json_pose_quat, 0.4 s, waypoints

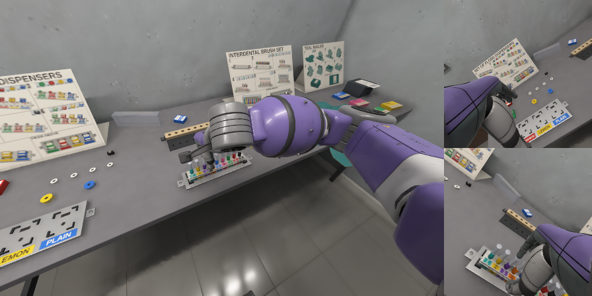R 467 -117 100, 3 0 -100, 100 0 3, 27, tips 15 18 124, 15 77 125, 6 44 74, -10 41 66. L 379 359 322, 0 0 -100, -100 0 0, 96, tips 15 12 123, 21 -106 124, 4 -106 125, -13 -107 122. Base. Head -25 45. Camera 184 -35 441, 64 -31 -70, -43 -90 0
{"right": {"position": [0.467, -0.117, 0.100], "rotation": [0.010, 0.709, 0.705, 0.011], "gripper": 0.027, "thumb": [0.015, 0.018, 0.124], "index": [0.015, 0.077, 0.125], "middle": [0.006, 0.044, 0.074], "ring": [-0.010, 0.041, 0.066]}, "left": {"position": [0.379, 0.359, 0.322], "rotation": [0.000, 0.707, -0.707, 0.000], "gripper": 0.096, "thumb": [0.015, 0.012, 0.123], "index": [0.021, -0.106, 0.124], "middle": [0.004, -0.106, 0.125], "ring": [-0.013, -0.107, 0.122]}, "base": [0.000, 0.000, 0.000], "head": [-0.445, 0.778]}

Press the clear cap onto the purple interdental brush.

{"right": {"position": [0.467, -0.138, 0.107], "rotation": [0.001, 0.709, 0.705, 0.000], "gripper": 0.025, "index": [0.015, 0.074, 0.125]}, "left": {"position": [0.379, 0.358, 0.322]}, "head": [-0.443, 0.777]}
